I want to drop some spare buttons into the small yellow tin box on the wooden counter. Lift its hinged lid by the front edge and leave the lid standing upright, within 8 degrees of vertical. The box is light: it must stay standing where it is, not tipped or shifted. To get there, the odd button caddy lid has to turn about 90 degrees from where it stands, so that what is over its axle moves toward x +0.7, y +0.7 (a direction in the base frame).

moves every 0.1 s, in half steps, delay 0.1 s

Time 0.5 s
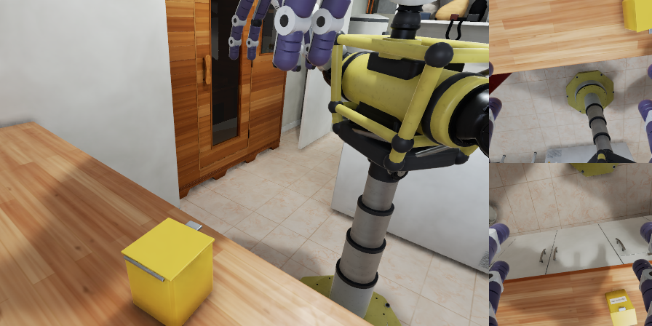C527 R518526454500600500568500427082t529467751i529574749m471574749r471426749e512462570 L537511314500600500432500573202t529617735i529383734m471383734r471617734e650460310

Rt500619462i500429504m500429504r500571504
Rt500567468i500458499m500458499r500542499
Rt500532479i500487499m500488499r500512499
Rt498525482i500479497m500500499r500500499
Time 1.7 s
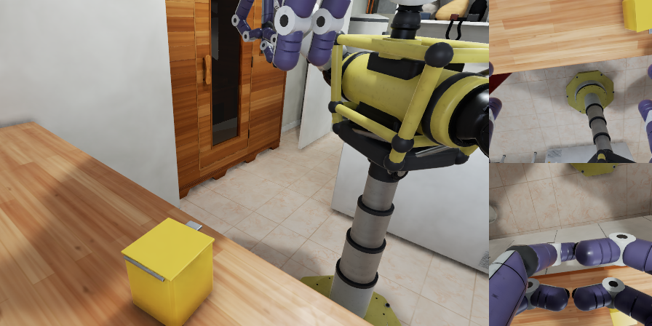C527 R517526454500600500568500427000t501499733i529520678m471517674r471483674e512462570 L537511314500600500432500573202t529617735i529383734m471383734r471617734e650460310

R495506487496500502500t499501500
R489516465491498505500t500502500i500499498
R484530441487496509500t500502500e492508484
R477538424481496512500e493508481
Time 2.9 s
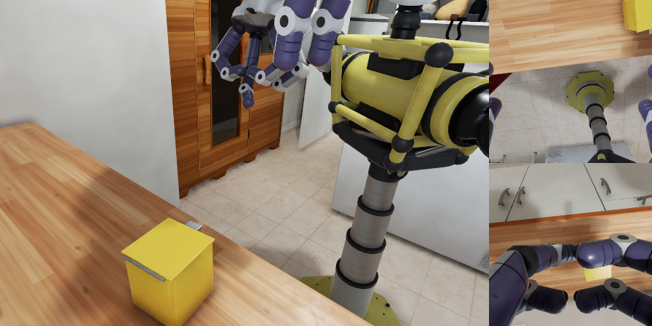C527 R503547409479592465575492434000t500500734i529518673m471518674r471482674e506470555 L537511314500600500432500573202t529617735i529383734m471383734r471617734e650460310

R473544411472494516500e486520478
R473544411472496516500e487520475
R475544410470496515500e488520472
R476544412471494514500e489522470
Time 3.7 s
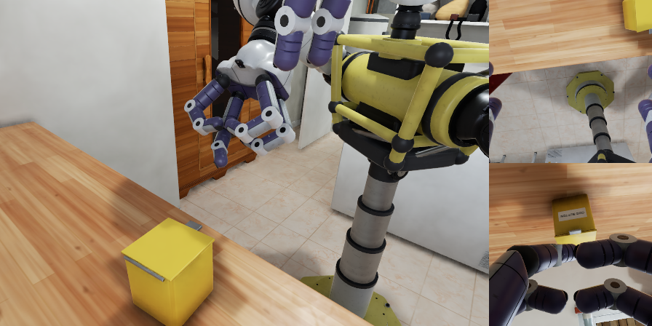C527 R491565371466570437581487443000t500500734i529518673m471518674r471482674e502481537 L537511314500600500432500573202t529617735i529383734m471383734r471617734e650460310

R488520459484496508500e494518479
R498506483491498505500
R499500498
hold
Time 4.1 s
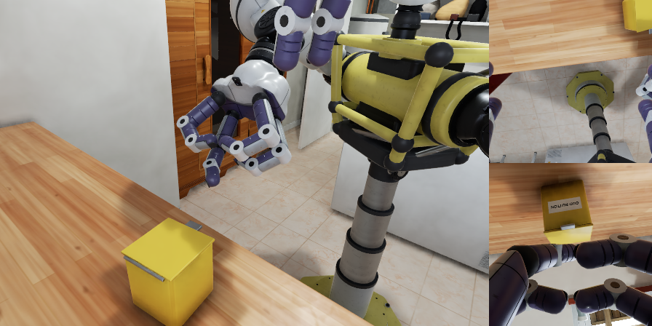C527 R490567365465565432582487444000t500500734i529518673m471518674r471482674e501483534 L537510314500600500432500573202t529617735i529383734m471383734r471617734e650460310

hold
R497512499
R496528496
R494550492
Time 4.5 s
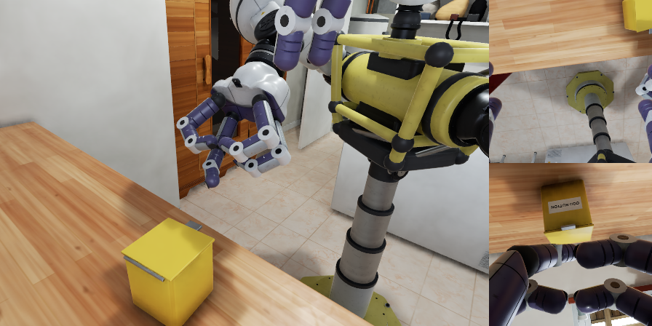C527 R489570365465564432582487445000t500500734i529518673m471518674r471482674e500484534 L537510314500600500432500573202t529617735i529383734m471383734r471617734e650460310

R492566488e486534478
R489572483498500501500e485540474
R487572479e485544470
R485558474e487542471
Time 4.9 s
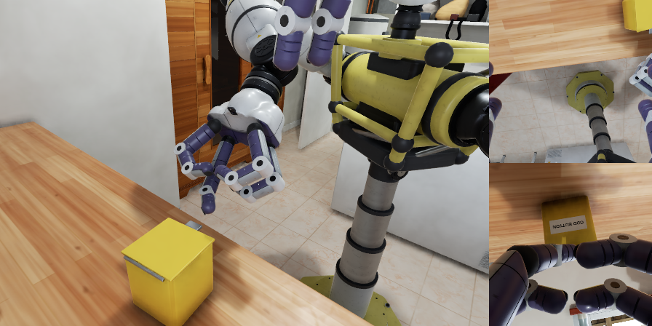C527 R487584361465564432582486445000t500500734i529518673m471518674r471482674e497492528 L537510314500600500432500573202t529617735i529383734m471383734r471617734e650460310

R481540471e493534472
R485518474e500518478
R487500479
R494486488
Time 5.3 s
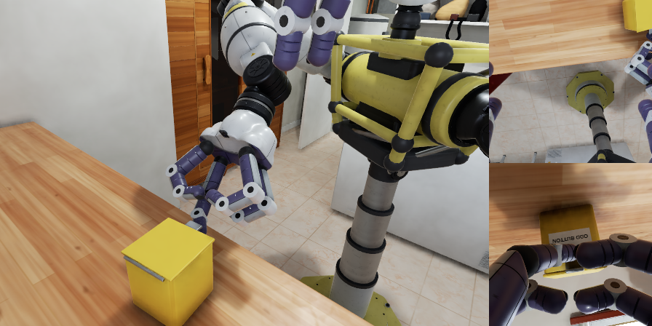C527 R484590356465564432582486445000t500500734i529518673m471518674r471482674e497497523 L537510314500600500432500573202t529617735i529383734m471383734r471617734e650460310

R497474495
R499466498
R498460496
R493456490e512480501
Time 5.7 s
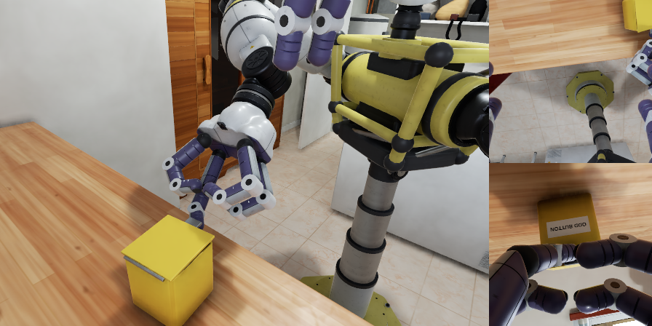C527 R483583355465564432582486445000t500500734i529518673m471518674r471482674e498494524 L537510314500600500432500573202t529617735i529383734m471383734r471617734e650460310

R489450483e514478497
R486446478e513482491
R485444474e514486488
R482446469e512492485
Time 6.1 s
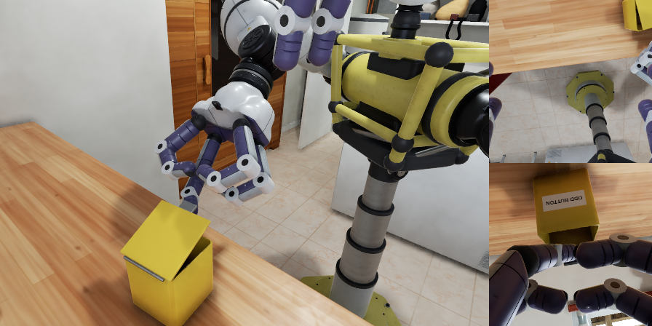C527 R481572351465564432582486445000t500500734i529518673m471518674r471482674e501490522 L537510314500600500432500573202t529617735i529383734m471383734r471617734e650460310

R480450465e511498481
R477454463e510504475
R477460460e510510470
R474468457e509514469
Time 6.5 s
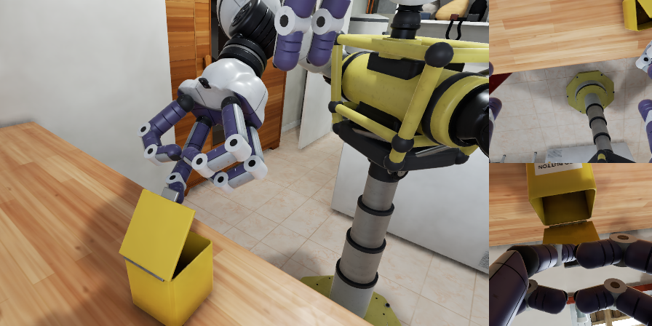C527 R476562342465565432582486445000t500500734i529518673m471518674r471482674e503492517 L537510314500600500432500573202t529617735i529383734m471383734r471617734e650460310

R474474457e510514466
R477480460t499500501
R480486465
R485494474496502502500
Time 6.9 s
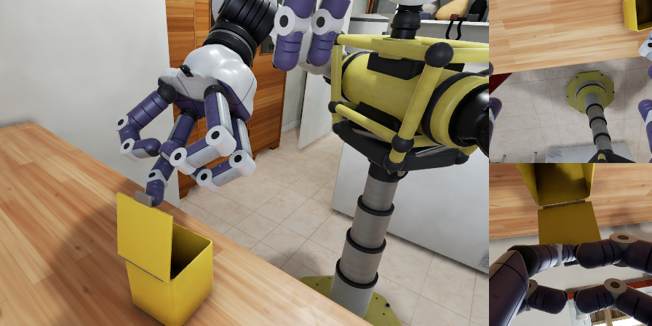C527 R472558335466565432582486445000t500500735i529518673m471518674r471482674e505496509 L537510314500600500432500573202t529617735i529383734m471383734r471617734e650460310

R487496482t500500499
R493496490
hold
hold
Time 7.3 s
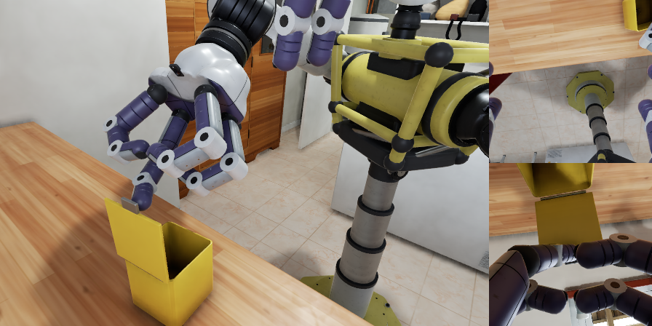C527 R470558332465564432582486444000t500500734i529518673m471518674r471482674e505497507 L537510314500600500432500573202t529617735i529383734m471383734r471617734e650460310

R500500500
hold
R505498513
R513494534
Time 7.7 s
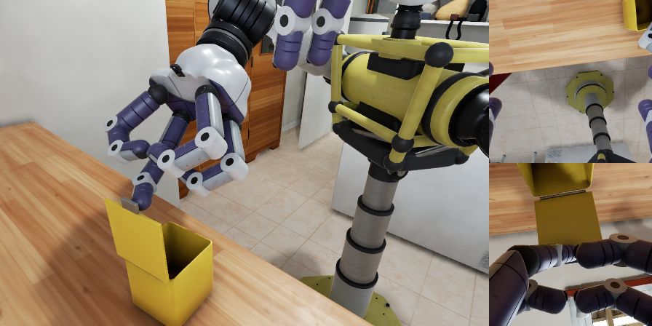C527 R470558333464564432582486444000t500500734i529518673m471518674r471482674e505497508 L537511314500600500432500573202t529617735i529383734m471383734r471617734e650460310

R513484556e490462556
R510474573e487458572
R502466584e483462582
R494460586e482470583
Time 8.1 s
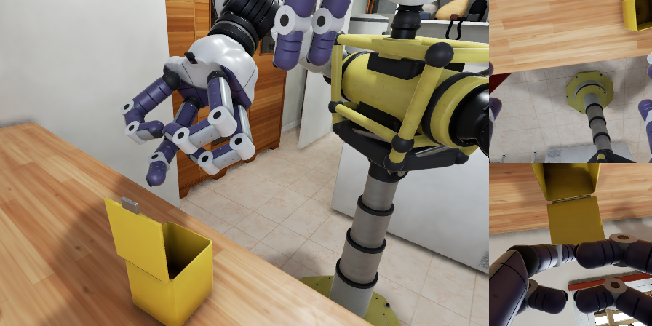C527 R472552349463562431582486444000t500500734i529518673m471518674r471482674e503488522 L537511314500600500432500573202t529617735i529383734m471383734r471617734e650460309

R486454583e482474581
R482452579e485480577
R482458567e489486566
R483466556e491492554
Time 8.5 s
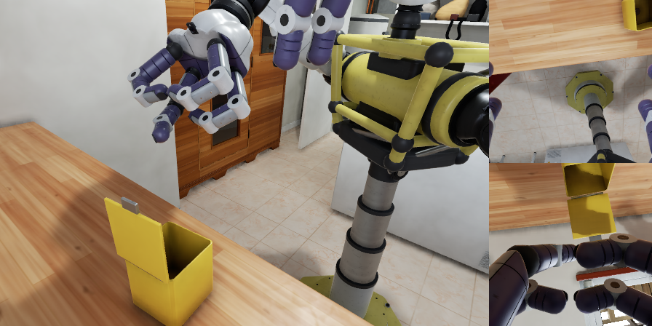C527 R469543364464562431582486445000t500500734i529518673m471518674r471482674e500482539 L537511314500600500432500573202t529617735i529383734m471383734r471617734e650460309

R489478535e494496532
R494490514e497498513
hold
hold
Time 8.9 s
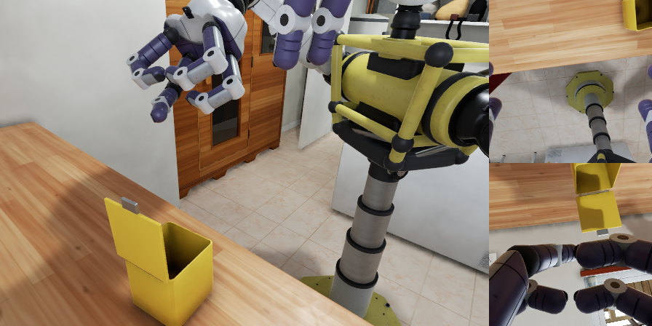C527 R468540368465563431582486445000t500500734i529518673m471518674r471482674e499482544 L537510314500600500432500573202t529617735i529383734m471383734r471617734e650460310

hold
hold
hold
hold
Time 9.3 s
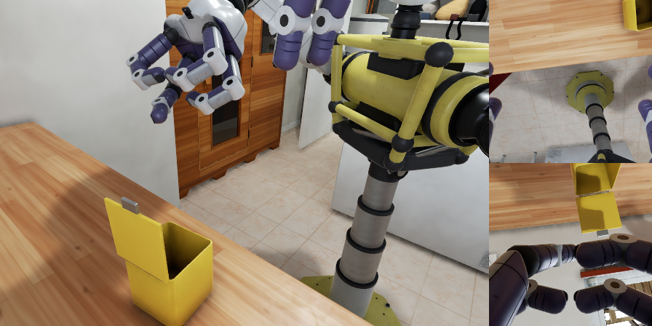C527 R468540368464564432582486444000t500500734i529518673m471518674r471482674e499482544 L537510314500600500432500573202t529617735i529383734m471383734r471617734e650460310

hold
hold
hold
hold
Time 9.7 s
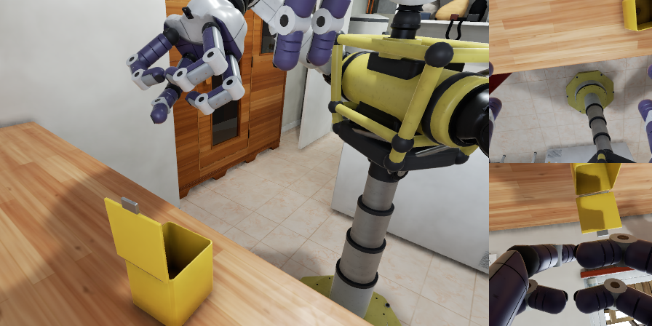C527 R468540368464564432582486444000t500500734i529518673m471518674r471482674e499482544 L537510314500600500432500573202t529617735i529383734m471383734r471617734e650460310

done
